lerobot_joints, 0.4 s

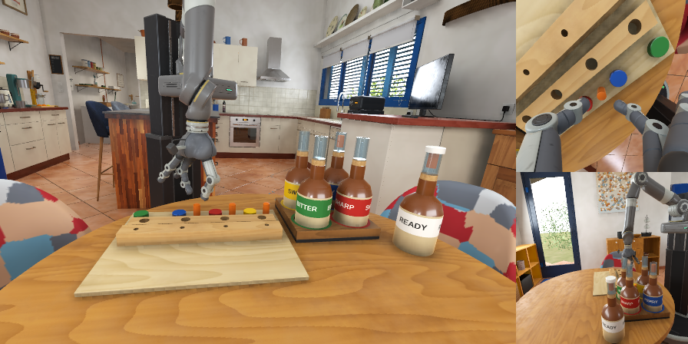R joints 35 52 -3 121 5 10 129, 377 -256 93, -4 0 -100, -100 -8 4, 41, tips 0 -33 176, 30 125 157, 0 31 178, -30 125 157. Torso joints 886. Camera 936 -707 348, -58 77 -26, 79 61 5
{"j1.pos": 35.1, "j2.pos": 51.9, "j3.pos": -3.0, "j4.pos": 121.4, "j5.pos": 4.5, "j6.pos": 9.7, "j7.pos": 129.0, "grip.pos": 27, "thumb_x.pos": 0.0, "thumb_y.pos": -33.3, "thumb_z.pos": 175.7, "index_x.pos": 30.3, "index_y.pos": 124.5, "index_z.pos": 157.2, "middle_x.pos": 0.0, "middle_y.pos": 31.1, "middle_z.pos": 178.2, "ring_x.pos": -30.3, "ring_y.pos": 124.5, "ring_z.pos": 157.1, "t1.pos": 886.5}

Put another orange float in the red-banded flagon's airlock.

{"j1.pos": 35.5, "j2.pos": 57.4, "j3.pos": -2.5, "j4.pos": 118.6, "j5.pos": 6.1, "j6.pos": 6.6, "j7.pos": 129.0, "grip.pos": 16, "thumb_x.pos": 0.0, "thumb_y.pos": -24.8, "thumb_z.pos": 175.7, "index_x.pos": 30.3, "index_y.pos": 124.8, "index_z.pos": 157.3, "middle_x.pos": 0.0, "middle_y.pos": 22.4, "middle_z.pos": 178.2, "ring_x.pos": -30.3, "ring_y.pos": 123.9, "ring_z.pos": 157.4, "t1.pos": 886.5}
